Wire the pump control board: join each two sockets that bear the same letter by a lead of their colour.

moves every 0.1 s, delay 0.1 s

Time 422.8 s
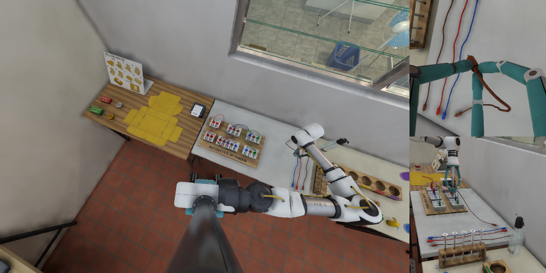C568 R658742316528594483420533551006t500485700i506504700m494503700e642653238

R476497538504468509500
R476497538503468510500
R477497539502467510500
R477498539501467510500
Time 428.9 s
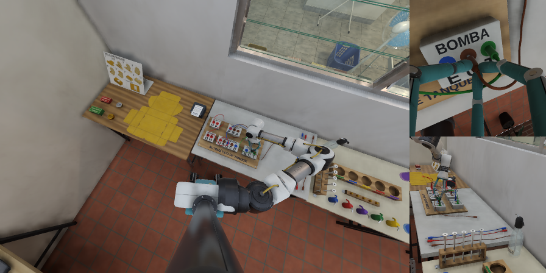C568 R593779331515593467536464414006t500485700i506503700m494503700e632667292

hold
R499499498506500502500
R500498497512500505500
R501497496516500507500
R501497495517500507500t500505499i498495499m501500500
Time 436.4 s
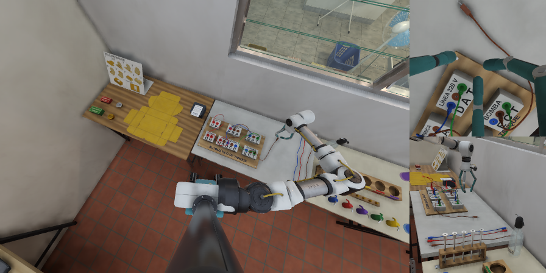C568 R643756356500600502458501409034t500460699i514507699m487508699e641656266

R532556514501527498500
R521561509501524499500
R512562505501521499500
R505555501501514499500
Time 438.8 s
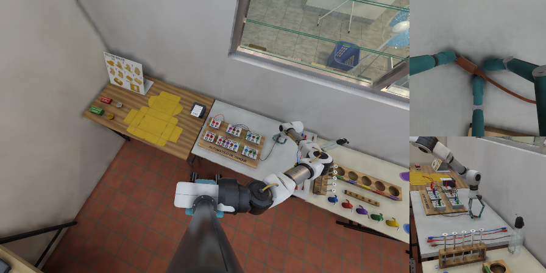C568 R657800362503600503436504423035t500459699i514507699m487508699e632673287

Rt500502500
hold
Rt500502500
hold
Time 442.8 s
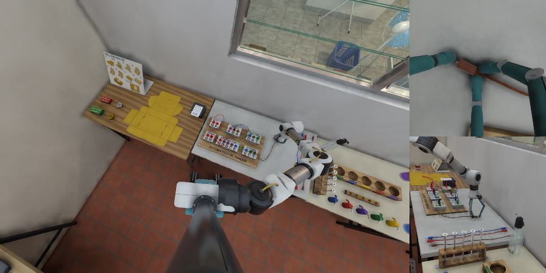C568 R657799362503600503436504423026t500460699i506504700m491504700e632673287

hold
R499497499505500495500
R500497499511500491500
R500497498515500487500
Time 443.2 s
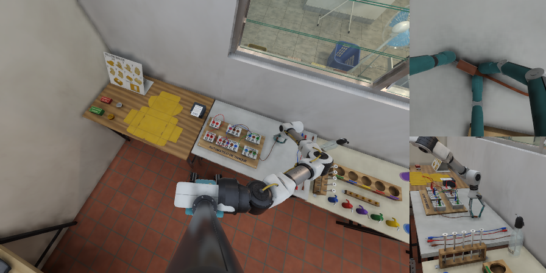C568 R657799362504600504436506423026t500460699i506504699m491505701e633672286

R499497498517500487500
R497497500517500487500
R496497501517499487500
R495498500513499491500
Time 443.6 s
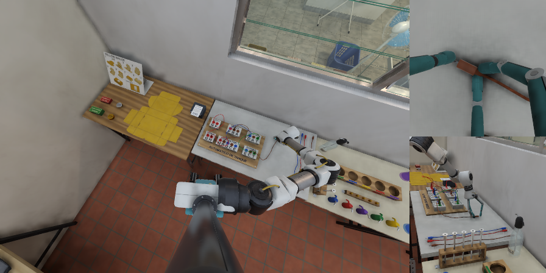C568 R659799363519596521439528426026t500460699i506504699m491505701e637671276

hold
hold
hold
hold
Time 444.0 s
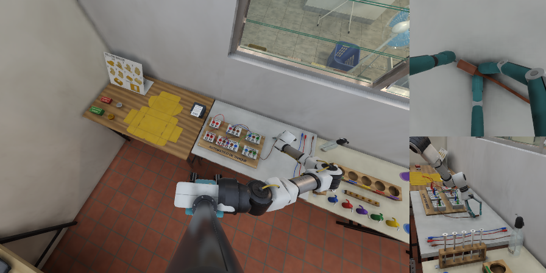C568 R659798365526591531442541430026t500460699i506504699m491505701e638672271

R499497499
hold
hold
R499497500
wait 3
R499498497505495496500
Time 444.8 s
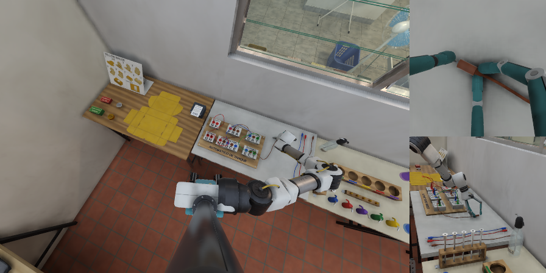C568 R659798365526591532442541430026t500460699i506504699m491505701e638671271

R498498496510490492500
R497499493514485490500
R496499493516484490500
R497500493516484491500
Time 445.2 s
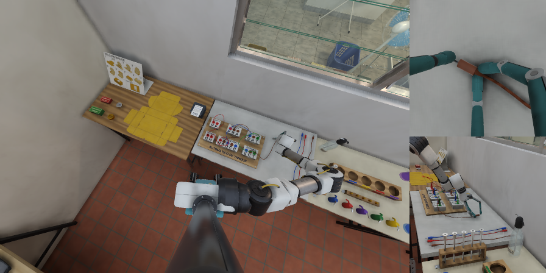C568 R659798365529586541451551429026t500460699i506504699m491505701e639672267

R496500493515484492500
R497500493512487494500
R497500494
hold
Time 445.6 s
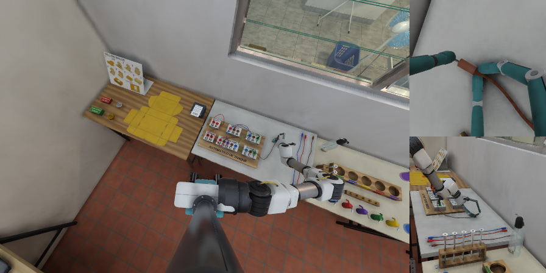C568 R659798364528575560468566432026t500460699i506504699m491505701e639676259

hold
hold
hold
R498496500501494500500
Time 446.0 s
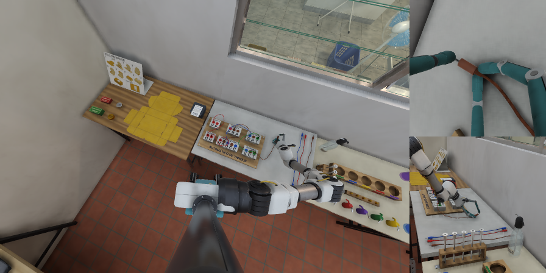C568 R659798364527573563471568433026t500460699i506504699m491505701e639676258

R499496500501490500500
R499496500500489500500
R498497499500491500500
R497497499499493500500
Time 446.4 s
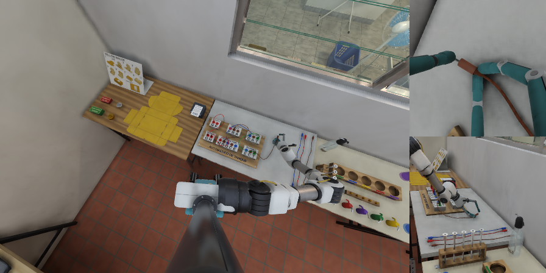C568 R658798364522572565476569432026t500460699i506504699m491505701e639677256

R492498502499493500500e495520487
R490497504500493500500e491528482
R496496500500495500500e490533474
R503494495500497499500e491528475
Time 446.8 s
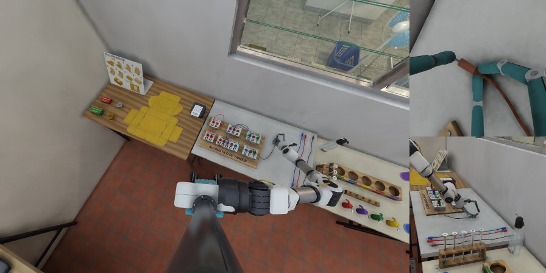C568 R657798365516573567482568429026t500460699i506504699m491505701e638681253

Re493520482
hold
R497496501
hold
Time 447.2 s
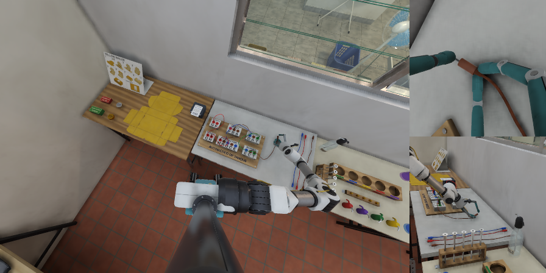C568 R659798363514573567484568429026t500460699i506504699m491505701e637685247

hold
hold
R496497501500495500500
R498497500500490500500
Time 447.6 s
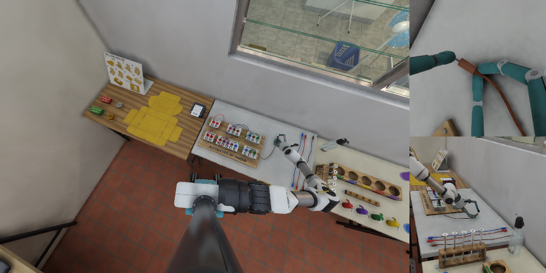C568 R659798363514573567484568429026t500460699i506504699m491505701e637686247

R500498497500487500500
R503496495500486499500
R502496497501489499500
hold
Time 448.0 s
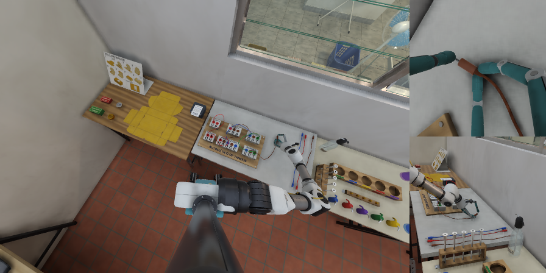C568 R658798363506573568493568427026t500460699i506504699m491505701e632696241

hold
hold
hold
hold
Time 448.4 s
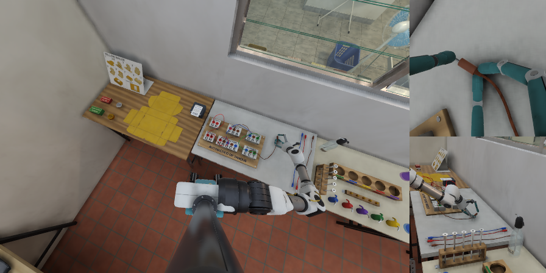C568 R659797363502573569498569427026t500460699i506504699m491505701e630700239

Rt500503501i500498500m506497498
Rt500502501m508496497
Rt500502501i499497500m508497497
Rt500502501i496498500m508498497
Ri494500500m507500498
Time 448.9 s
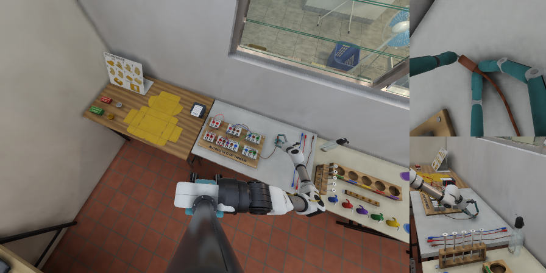C568 R659797363502573569498569427023t500462700i509503700m494502699e630700239

Rt500503501i491501498m507502498
Rt500504501i491502498m506503500
hold
Rt500505500i500498499m497499501
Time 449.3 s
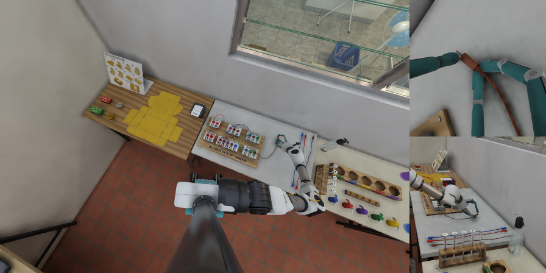C568 R659797363502573569498569427018t500466701i506505701m497504699e630700239

Rt500506500m498499500
Rt500506500
Rt500506500
Rt500506499
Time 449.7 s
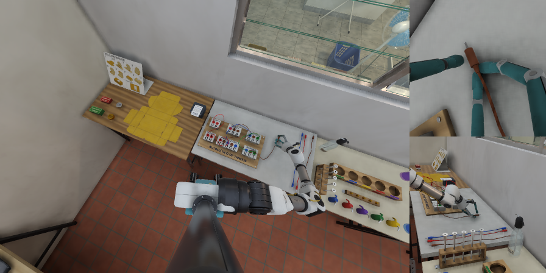C568 R659797363502573569498569427014t500473701i506504700m494503700e630700239

Rt500506499
Rt500506500
Rt500505500
Rt500505500
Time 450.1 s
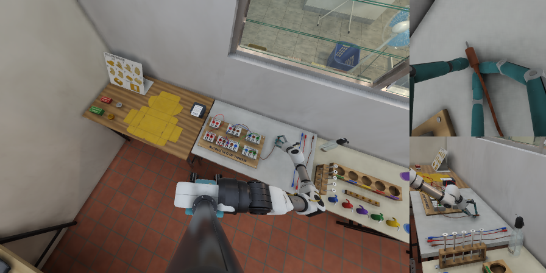C568 R659797363502573569498569427009t500480700i506504700m494503700e630700239

Rt500506499i499499499
Rt500507498i498498498
Rt500508498i498497498
Rt500508498i498495498
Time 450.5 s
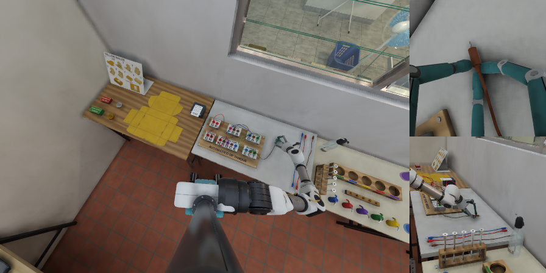C568 R659797363502573569498569427007t500486700i506505700m494503700e630700239

Ri497493498
Rt500507498i497492498
hold
hold
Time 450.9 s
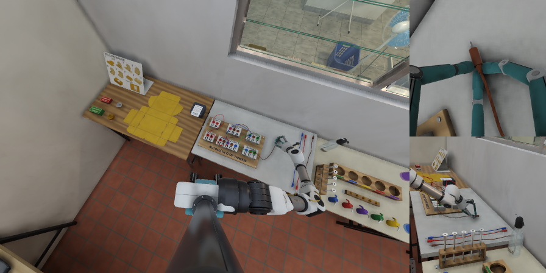C568 R659797363502573569498569427004t500490699i507504700m494503700e630700239

R499498499t500496501i499502501
R499499499
Rt500497501
hold
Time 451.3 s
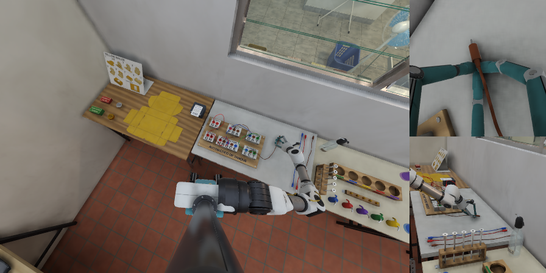C568 R659798363502573569498569427003t500490699i506503700m494504700e630700239

hold
hold
hold
hold
